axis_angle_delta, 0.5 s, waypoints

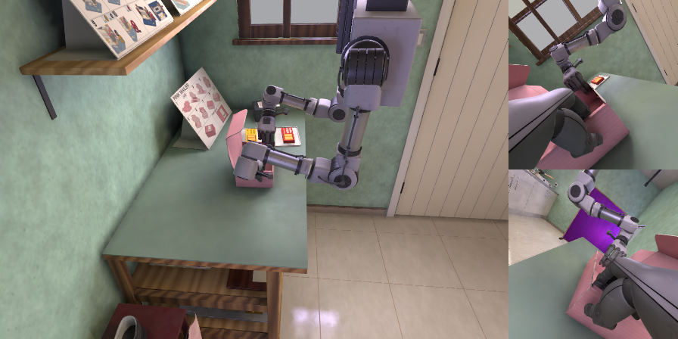R 377 -140 855, -4 27 -96, -13 95 28, 6, tips 15 36 123, 21 57 125, 5 57 125, -12 42 57, -28 40 51. L 366 83 851, 2 -31 -95, -4 95 -31, 4, tips 16 -37 124, 21 -56 126, 5 -55 125, -11 -54 121, -30 -56 109. Base. Camera 86 1116 1653, 23 -78 -58, -97 -26 -4

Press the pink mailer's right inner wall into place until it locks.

right position: -0.1 -0.1 0.3; rotation: 0.99 0.16 -0.01 13.3; gripper: 0.0; thumb: 0.4 3.0 -1.4; index: -0.1 -1.5 -0.6; middle: 0.0 -1.5 -0.7; ring: 0.0 0.0 0.0; little: 0.0 0.0 0.0
left position: 0.0 0.0 -0.1; rotation: -0.76 0.30 0.58 0.2; gripper: 0.0; thumb: 0.4 -3.0 -1.4; index: -0.2 2.1 -1.0; middle: 0.0 1.0 -0.5; ring: 0.0 0.6 -0.3; little: -0.3 0.0 0.0
base: 0.0 0.0 0.0
